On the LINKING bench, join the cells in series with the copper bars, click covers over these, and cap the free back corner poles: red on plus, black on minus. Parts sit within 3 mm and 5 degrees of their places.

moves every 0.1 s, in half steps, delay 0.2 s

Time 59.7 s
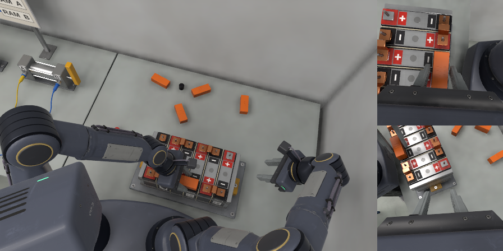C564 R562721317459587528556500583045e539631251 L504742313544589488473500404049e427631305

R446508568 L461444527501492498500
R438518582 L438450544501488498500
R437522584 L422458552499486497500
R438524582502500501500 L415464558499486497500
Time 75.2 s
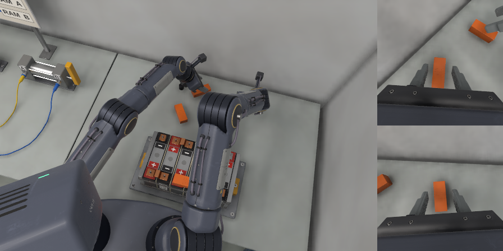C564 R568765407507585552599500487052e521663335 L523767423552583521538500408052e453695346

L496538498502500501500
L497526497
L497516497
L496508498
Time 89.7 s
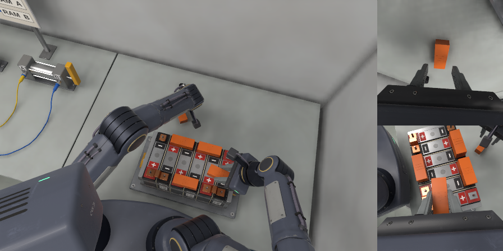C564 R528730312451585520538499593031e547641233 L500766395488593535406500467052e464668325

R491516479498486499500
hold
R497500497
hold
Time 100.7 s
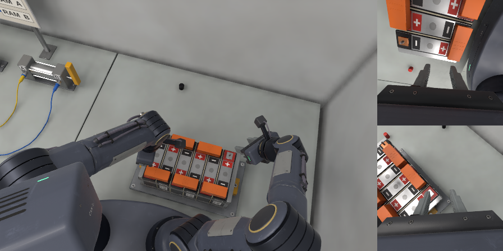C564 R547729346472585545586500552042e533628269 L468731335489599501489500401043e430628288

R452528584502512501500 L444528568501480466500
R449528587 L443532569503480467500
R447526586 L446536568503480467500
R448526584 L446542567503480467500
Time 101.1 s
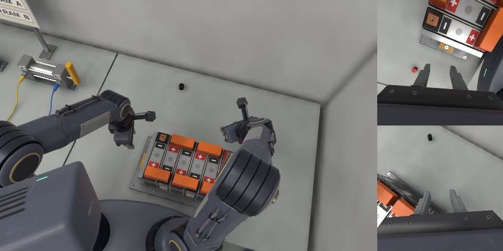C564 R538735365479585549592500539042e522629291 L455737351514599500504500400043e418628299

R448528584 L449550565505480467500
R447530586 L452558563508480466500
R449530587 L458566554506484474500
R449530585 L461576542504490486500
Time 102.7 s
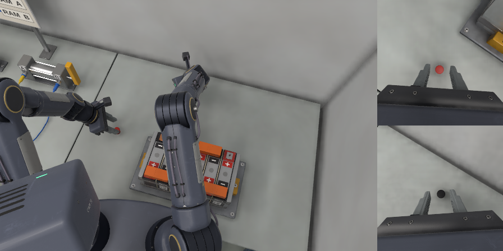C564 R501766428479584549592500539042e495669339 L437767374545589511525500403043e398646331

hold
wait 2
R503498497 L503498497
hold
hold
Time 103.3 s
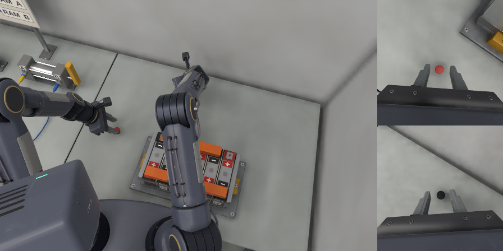C564 R501766428479584550592500539042e495669339 L437766374545589511525500403043e398646331

hold
R497516501
R496532505
R498540504
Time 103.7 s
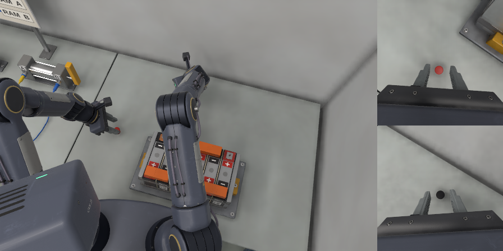C564 R501768428479584550592500539042e496670339 L437766374545589511525500403043e398646331

R502536501
R501528498
R499516497
R501506498
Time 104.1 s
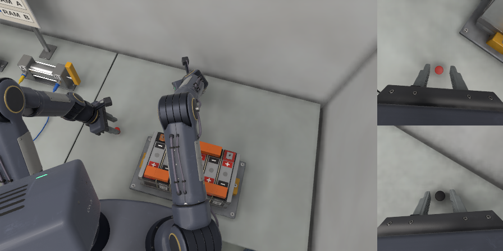C564 R500776429479584550592500539042e497675342 L437766374545589511525500403043e398646331

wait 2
R501498498500500500460
R499498497500500500460
R499500497500500500460
hold
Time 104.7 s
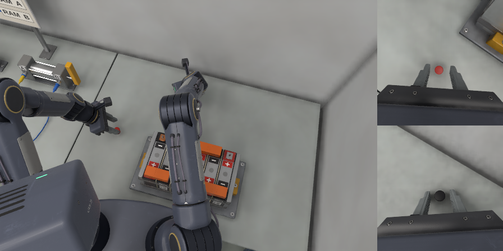C564 R500777429479584550592500539042e497676342 L437766374545589511525500403043e398646331

R501498498500500500463
hold
R501498498
hold
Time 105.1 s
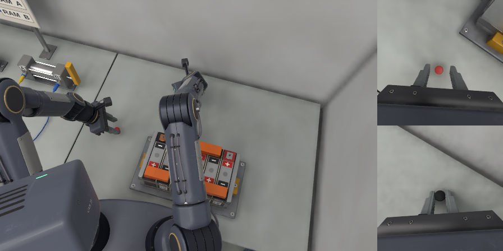C564 R500777429479584549592500539021e497676342 L437766374545589511525500403043e398646331

hold
R498478488500496500500
R495454476500492500500
R489434454500484500500e502438468
R485432433500476500500e508428460
R482430419500470500500
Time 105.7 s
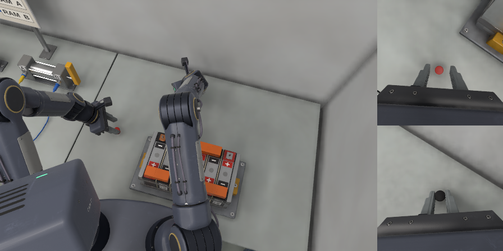C564 R499770426477584549590500543021e497667338 L437766374545589511525500403043e398646331

R479430409500468500500
R479436405498468499500
R478438402498468499500
R477442399497468501500
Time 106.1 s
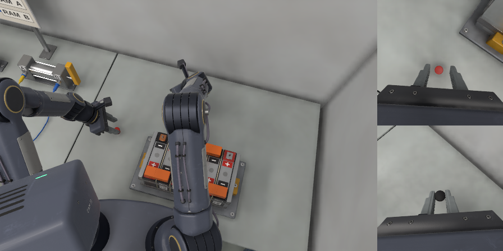C564 R495756408468584544579499561021e502650326 L437766374545589511525500403043e398646332

R478444398497468501500
R477448395498468499500
R475450392500466500500
R476454390500466500500
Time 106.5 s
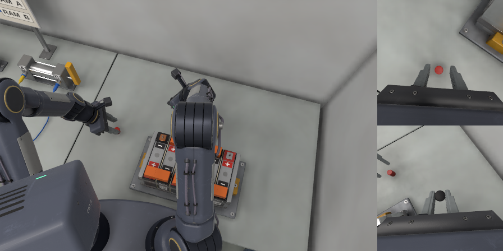C564 R490743387459584534563500577021e507637310 L437766374545589511525500403043e398646332

R479458389497468501500e521464422
R479470398497468501500
R480484412498468499500
R487502438498474499500
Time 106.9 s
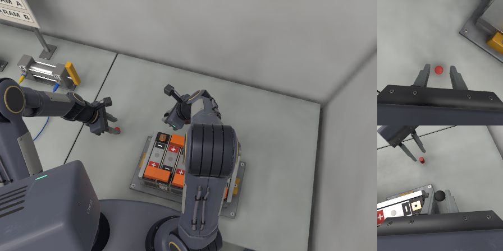C564 R485734364451584524543500590021e513629293 L437766374545589511525500403043e398646332

R493512465500482500500
R498512484
hold
hold
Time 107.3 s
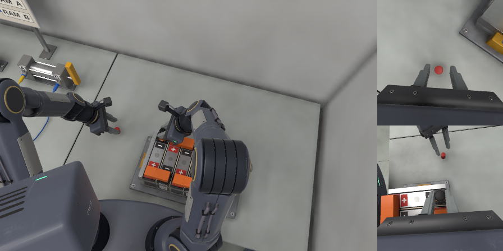C564 R483735354448584515528500596021e515628291 L437766374545589511525500403043e398646332

hold
R499506497 L498516499
R498516499 L498534499
R500520500498500499500 L498542499
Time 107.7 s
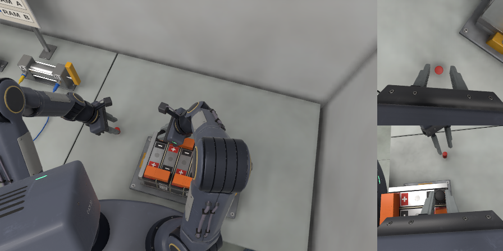C564 R483736353448584515528500596021e515628291 L437768374545589511525500403043e398647333

R500518500 L500536500
R499520497 L499526497
R499520497 L499516497502500501460
R499516497 L501508498502500501460
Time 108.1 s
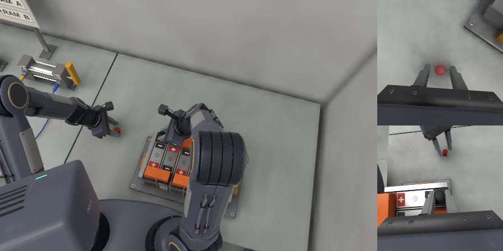C564 R483740354449585514528500596021e514630295 L437776374545589511525500403043e395653338

R497514497 L501504498500500500460
hold
hold
L501498498500500500469
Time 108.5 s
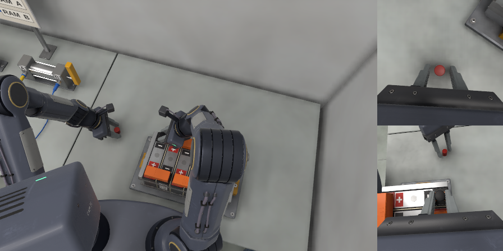C564 R483741354448584515528500596021e514630296 L437777374545589511525500403031e395654339

hold
hold
hold
L498498499
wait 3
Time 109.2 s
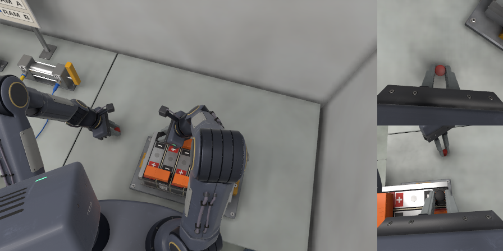C564 R483741354448584515528500596021e514630296 L437777374545589511525500403021e395654339

R499508497
R499502497500500500500
R501498498 L501498498
R501496498
hold
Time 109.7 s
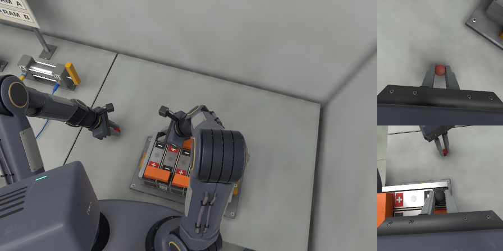C564 R483741354448584515528500596021e515630296 L437777375545589511525500403021e395654339

hold
R501496498500500500512
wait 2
R502496496
hold
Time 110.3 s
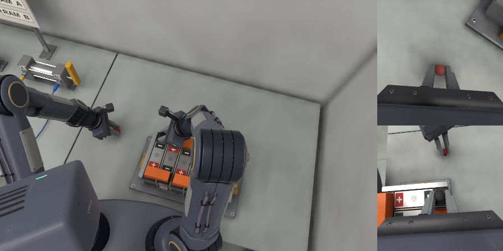C564 R483741354448584515527500596032e515630295 L437777374545589511525500403021e395654339

hold
R499486497500500500512 L501488498
R499464497 L502466496500502500500
R515450491500502500500 L507442494500506500500
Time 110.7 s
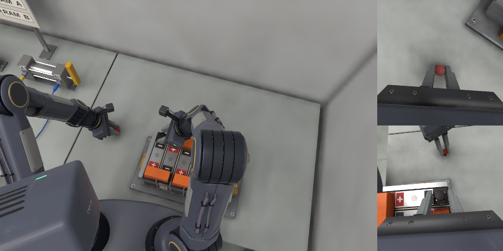C564 R483739354448584515528500596045e515630294 L437776375545589511525500403021e395653338

R541452480500504500500 L514420493500508500500
R565460469500506500500 L524408490500510500500
R579468461499508497500 L537406485500510500500
R586474460499510497500 L549410481500510500500
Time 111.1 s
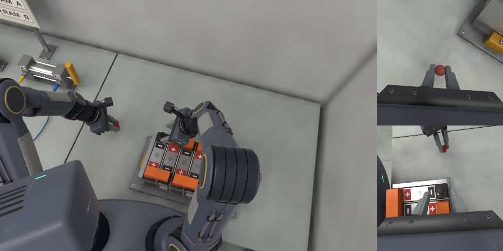C564 R491730350448584517530500595045e521627282 L440760373546589509519500402021e400642328

R587478458499510497500 L557416478500512500500
R589480457499510497500 L567426474500512500500
R592482456499510497500 L577432471500510500500
R589484457498510499500 L582442469500510500500
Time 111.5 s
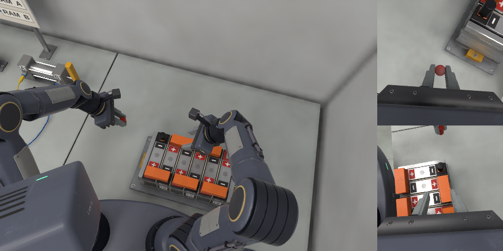C564 R509724341451585520537500593045e534628266 L452742369546589505511500401021e406634315

R589484457498510499500 L587450467500512500500
R589486457499508497500e538526436 L590458466500512500500
R591486458499508497500e532526440 L593466465500512500500
R589488459499510497500 L593472465501510498500
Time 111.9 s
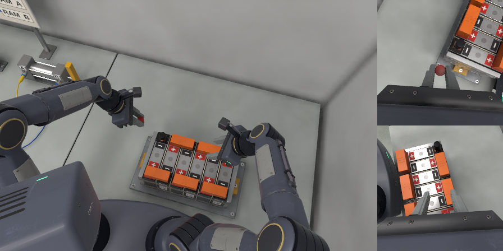C564 R529721332453585523544500590045e544633251 L471731362546589501503500400021e412631308

R591488458499510497500 L598476463499510497500
R589492457499510497500 L596482462499512497500
R589494457499510497500e501506481 L596488462500512500500
R579500461499508497500e504504491 L598492463500510500500
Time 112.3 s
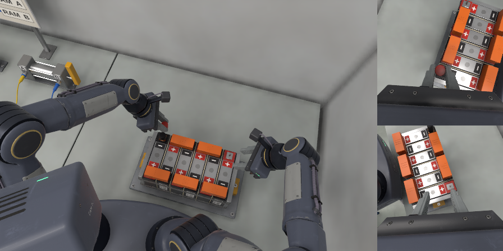C564 R549719324456586526551500586045e547637242 L492727355546589497495500400021e422631307

R558508470499508497500e504502500 L598496463501510498500
R533510483e503500503 L595502464501512498500
R512504492 L595506464501512498500
L595510464501510498500
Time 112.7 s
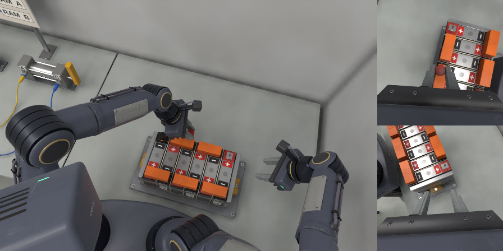C564 R562720317458586528555500583045e548638241 L513726347545589494486500401021e435634306

L593514463501510498500
L586522466501512498500
L575528471501512498500
L552528478500508500500
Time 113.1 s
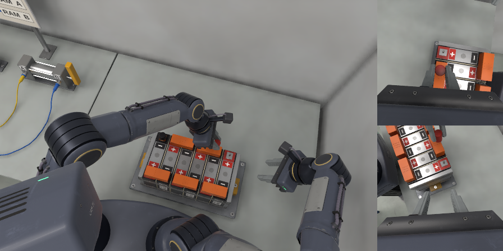C564 R563721317458587528555500583045e548638241 L534730339545589490478500402021e450641306

L530526486500506500500
L512518492
L502508496501502498500
hold
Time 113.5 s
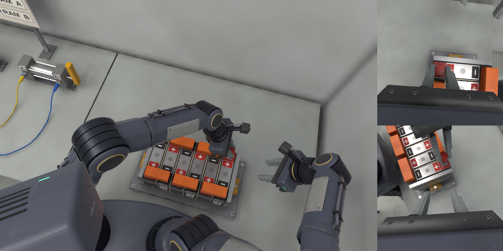C564 R563721317458587528555500583045e547638241 L542736336544589488473500404021e457647307

hold
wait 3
R496498498 L496496498
hold
R496498498 L496498498
